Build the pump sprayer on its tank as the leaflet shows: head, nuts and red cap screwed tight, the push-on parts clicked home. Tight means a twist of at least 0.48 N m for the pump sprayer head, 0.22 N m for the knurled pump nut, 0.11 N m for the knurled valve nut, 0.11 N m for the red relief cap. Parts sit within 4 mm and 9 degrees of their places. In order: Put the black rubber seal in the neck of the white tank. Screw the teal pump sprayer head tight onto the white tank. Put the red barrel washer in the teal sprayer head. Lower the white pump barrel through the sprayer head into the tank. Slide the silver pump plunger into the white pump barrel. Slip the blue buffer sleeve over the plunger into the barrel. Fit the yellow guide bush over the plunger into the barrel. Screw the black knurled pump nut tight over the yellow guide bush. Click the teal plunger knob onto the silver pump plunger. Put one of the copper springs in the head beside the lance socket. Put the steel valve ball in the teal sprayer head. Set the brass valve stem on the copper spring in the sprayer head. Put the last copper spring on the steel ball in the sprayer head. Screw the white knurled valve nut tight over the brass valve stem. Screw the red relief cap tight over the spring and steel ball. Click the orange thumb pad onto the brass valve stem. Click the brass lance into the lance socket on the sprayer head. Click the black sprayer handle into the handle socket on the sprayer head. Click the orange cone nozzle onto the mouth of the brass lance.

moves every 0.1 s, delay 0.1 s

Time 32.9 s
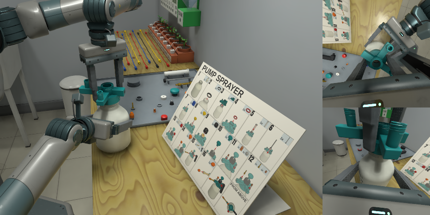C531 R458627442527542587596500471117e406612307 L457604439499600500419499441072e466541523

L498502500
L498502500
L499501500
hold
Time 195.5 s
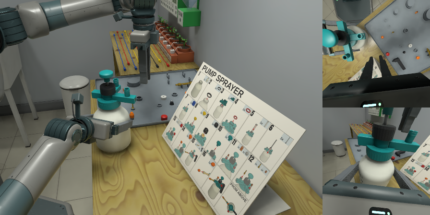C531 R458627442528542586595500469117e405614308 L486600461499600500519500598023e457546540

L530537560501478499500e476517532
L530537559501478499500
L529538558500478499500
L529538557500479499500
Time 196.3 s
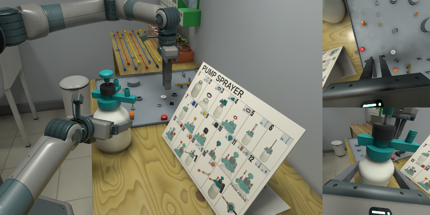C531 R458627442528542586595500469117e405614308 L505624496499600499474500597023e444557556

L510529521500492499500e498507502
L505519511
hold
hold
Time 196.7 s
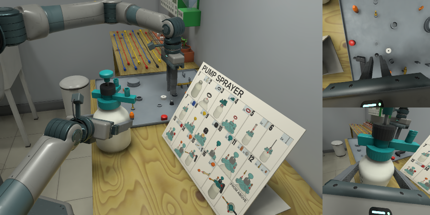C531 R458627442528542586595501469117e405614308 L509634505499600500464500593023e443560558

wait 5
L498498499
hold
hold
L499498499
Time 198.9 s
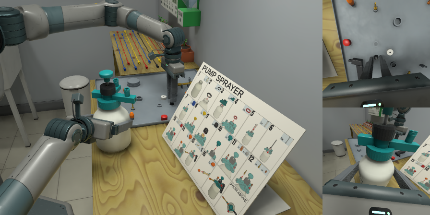C531 R458627442528542586595500469117e405613308 L510644505500600501463499593023e443563557

hold
hold
hold
L499498499500500500485
hold
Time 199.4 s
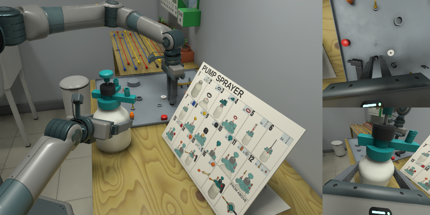C531 R458627442528542586595500469117e405613308 L510645505500600501463499593023e444564557

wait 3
L499499499500500500497
hold
hold
L498487499
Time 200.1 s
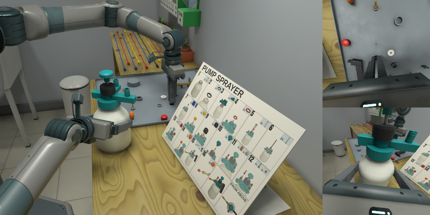C531 R458627442528542586595500469117e405613308 L510645505500600500463499593009e444564557

L497474498500501500500
L492456493500503500500
L485443485500507500500
Re501499500 L475438475500511500500e500479501
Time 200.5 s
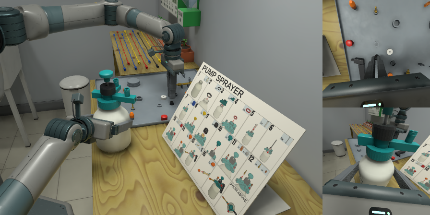C531 R458627442528542586595500469117e405613308 L509637504500600500465500594009e443562557

L466437465500515500500
L459442458500518500500
L454447453500520500500
L451451450500522501500
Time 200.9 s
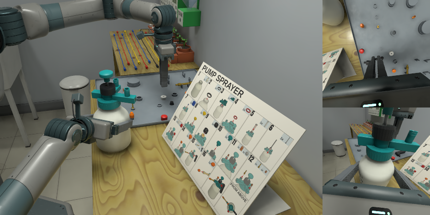C531 R458627442528542586595500469117e405613308 L499619494501600500479500598009e443556558

L449454448500523501500
L448456447501523501500e519479478
L448456447500523501500
L448457447500523501500
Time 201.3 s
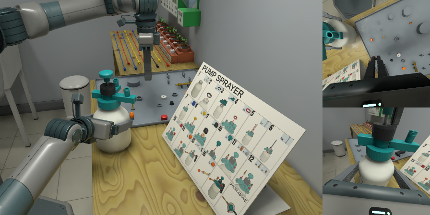C531 R458627442528542586595500469117e405613308 L485605478501600500503500600009e446551554

L449459448500523501500
L450463448500522501500
L453470451500521501500
L462483461500517501500e520484468
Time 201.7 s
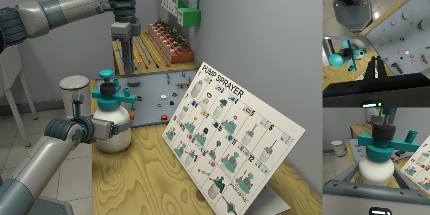C531 R458627442528542587595500469117e405614308 L470593463501600501526499596009e453544545

L472497472500512501500e514491478
L483503484
hold
hold
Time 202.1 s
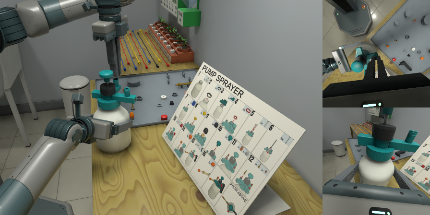C531 R458627442528542587595500469117e405613308 L462591454501600501538499592009e458539537

hold
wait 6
L499500499
L499502499
L499503499
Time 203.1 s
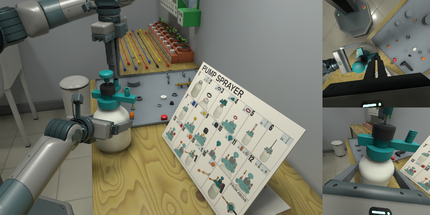C531 R458627442528542587595500469117e405613308 L461591454500600500539500592009e458539537

L499504499
L499504499
L499504499
L499503499
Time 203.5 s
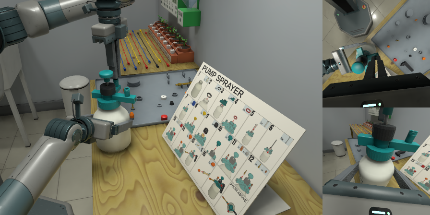C531 R458627442528542586595500469117e405613308 L461593454500600500539500592009e458540537

L499503499
hold
hold
hold
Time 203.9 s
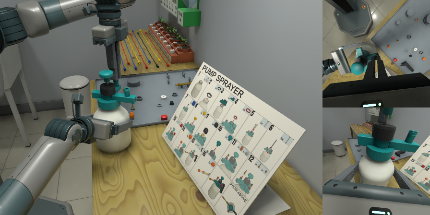C531 R458627442528542586595500469117e405613308 L461594454500600500539500592009e458541537

hold
L498500499500501500512
hold
hold
L499499500500500500500
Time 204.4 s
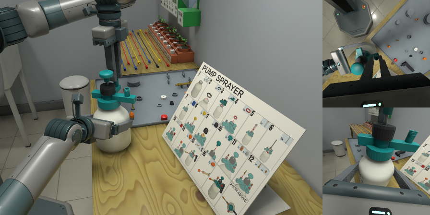C531 R458627442528542586595500469117e405613308 L461594454500600500539500592021e458541537

hold
hold
hold
L499489500
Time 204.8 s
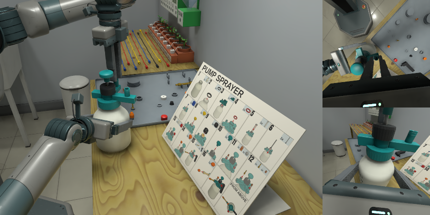C531 R458627442528542586595500469117e405613308 L461594454500600500539500592021e458541537

L499481503500499500500
L502482518500493500500
L505493536500487500500
L507509552500481500500
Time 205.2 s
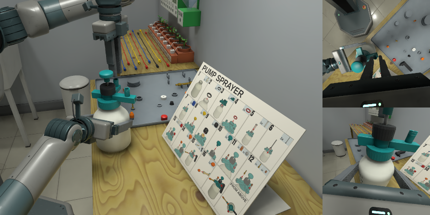C531 R458627442528541587595500469117e405613308 L462590456500600500536500593021e457540538

L509523560500478500500
L509534562500477500500
L509540561500478500500e455526549
L508544556501479500500e457523543
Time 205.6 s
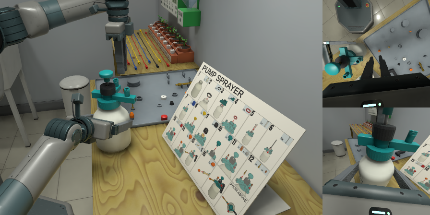C531 R458627442528542586595500469117e405613308 L465597474500600499515501599021e447546553

L506548551501482500500
L505552542501485500500
L504556533501488499500
L503557524501491499500
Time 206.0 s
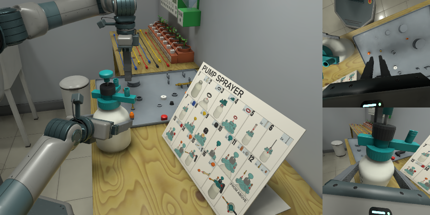C531 R458627442528542586595500469117e405614308 L467612489499600500496500600021e434553565

L501556516500494499500
L500547509
L499537504
L499522501
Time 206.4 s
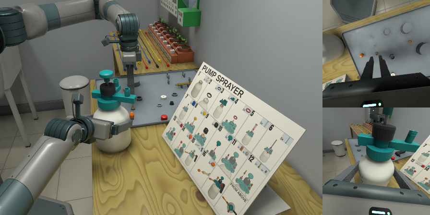C531 R458627442528542586595500469117e405614308 L468629495499600500489500599021e429558569

L499511500
hold
hold
hold
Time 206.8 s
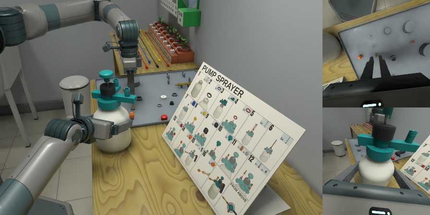C531 R458627442528542586595500469117e405614308 L468633495500600500489500599021e428560569

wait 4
L499506499
L499512499
L499519499
L499521499
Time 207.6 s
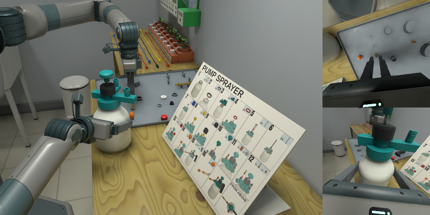C531 R458627442528542586595500469117e405614308 L468636495499600500489500599021e428560569

L499521500
L499518499
L500512500
L499507499
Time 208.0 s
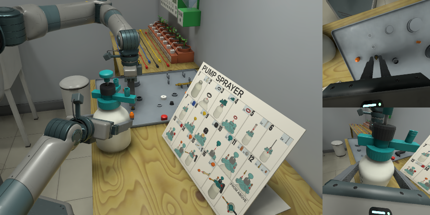C531 R458627442528542586595500469117e405614308 L468642495499600500489500599021e429562569

hold
hold
L499499500
L499499500501500499480
hold
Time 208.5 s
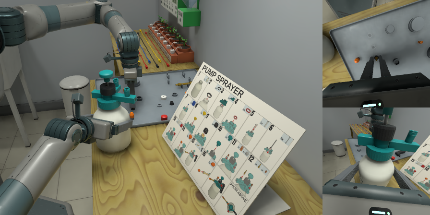C531 R458627442528542586595500469117e405614308 L468644495500600500489500599021e429563569

hold
L499499499500500500500
hold
hold
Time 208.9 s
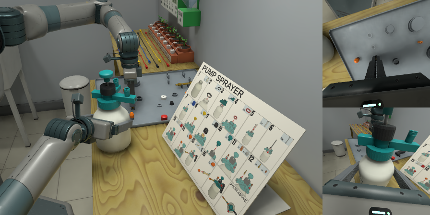C531 R458627442528542586595500469117e405614308 L468644495500600500489500599004e429563569

hold
L499487500e500493501
L499473499
L499453497
L499438493500501500500
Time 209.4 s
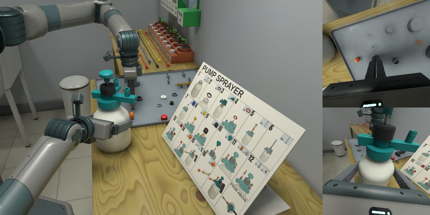C531 R458627442528542586595500469117e405614308 L469641495500600500489500599004e429562569

L500427487500502500500
L500422480500504501500
L501423469501506501500
L501426460501507501500e539473468
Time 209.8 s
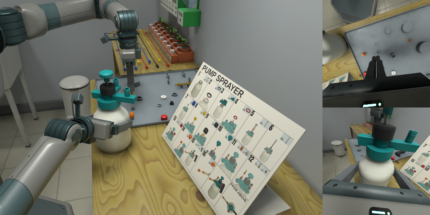C531 R458627442528542586595500469117e405614308 L469621492501600500490500600004e430557568

L502433449501509500500e546469458
L502440440500511500500e549468450
L503449432500513500500e551468442
L503458427500514500500e550470436
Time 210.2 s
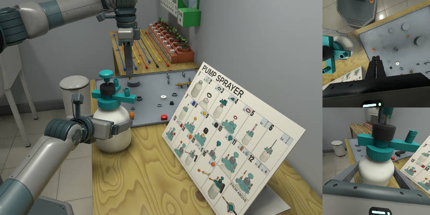C531 R458627442528542587595500469117e405614308 L470600478500600500499500600004e443548557

L503464423500514500500
L503469422500514500500
L503474423500514500500
L503482428499513500500
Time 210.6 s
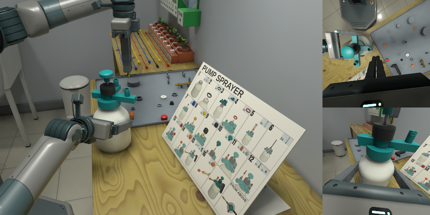C531 R458627442528542587595500469117e405613308 L471588456500600501514499599004e458539537

L502494444499510500500e523492447
L501504461499507500500e515499465
L500507479e508502482
hold
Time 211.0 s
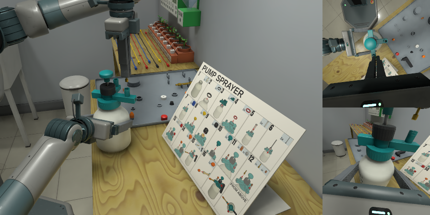C531 R458627442528542587595500469117e405613308 L472585437499600501525499597004e466535519

L499502496
hold
hold
hold
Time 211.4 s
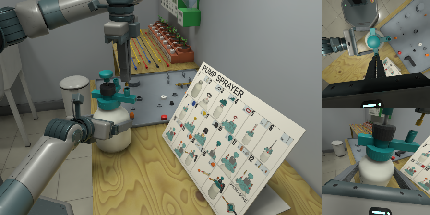C531 R458627442528542587595500469117e405613308 L472587434500600500527500596004e467536517

hold
L498499500
L498500500
hold
hold
L499499500
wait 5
L498500500
L498501500500500499500
L498503500
L499504500
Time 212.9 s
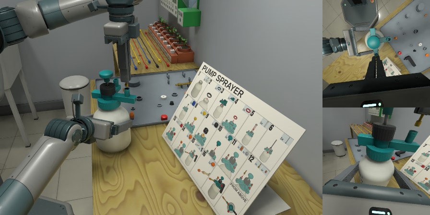C531 R458627442528542587595500469117e405613308 L472587435500600500527500596004e467536517

L499504500
L499504500
L499503500
L499503500
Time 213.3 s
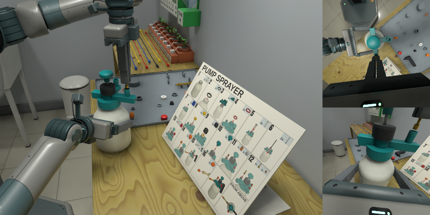C531 R458627442528542587595500469117e405613308 L472588435500600500527500596004e467537518

L499504499
L498505499
L498505499
L498504500
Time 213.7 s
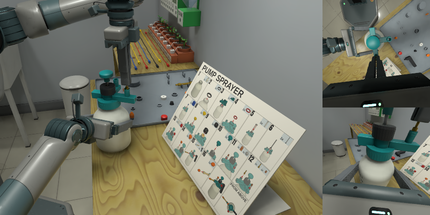C531 R458627442528542587595500469117e405613308 L472590435500600500527500596004e467538518

L499503500
hold
L499501499
hold
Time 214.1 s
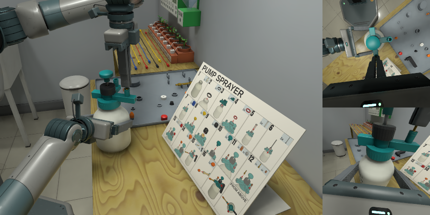C531 R458627442528542587595500469117e405613308 L472591435500600500527500596004e467538518

L498500499
hold
hold
hold
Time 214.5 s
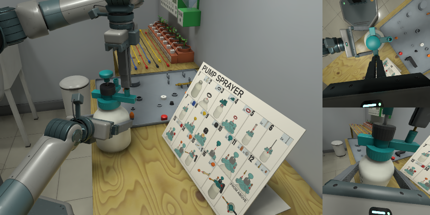C531 R458627442528542587595500469117e405613308 L472592435500600500527500596004e467539518

L499499500500500500514
L499499500500500500513
hold
hold
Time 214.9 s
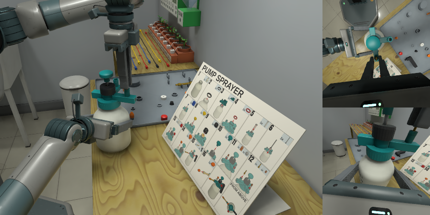C531 R458627442528542587595500469117e405613308 L472592435500600500527500596017e467539518

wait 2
L499489500
L498478502
L496468515500496500500
L492466531500492500500e485484525
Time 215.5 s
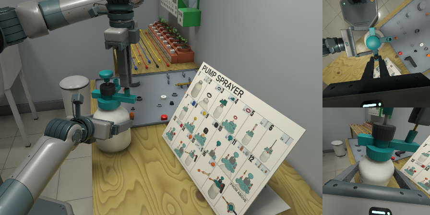C531 R458627442528542587595500469117e405613308 L472590435500600500527500596017e467538518

L489480550500487500500e478494543
L487498563500483500503e471505558
L486517569500482500500e466516565
L486528571500481500500
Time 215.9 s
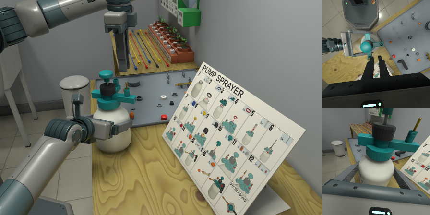C531 R458627442528542587595500469117e405613308 L470582447501600500516500599018e461535529

L486534570501481500500
L485537569501481501500
L485537569501482501500
L485538569500482501500
